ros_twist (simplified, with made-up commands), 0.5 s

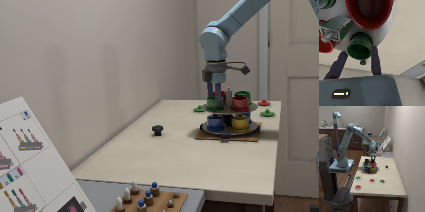R 486 -93 991, -1 -1 -100, -50 87 0, 61. Base. Camera 265 1160 1287, 31 -92 -24, -95 -30 -6

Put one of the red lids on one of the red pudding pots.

twist: {linear: {x: 0.006, y: -0.130, z: 0.114}, angular: {x: 0.01, y: 0.00, z: 0.00}}
gripper: {position: 0.027}
cmd_vel: {linear: {x: 0.000, y: 0.000}, angular: {z: 0.000}}
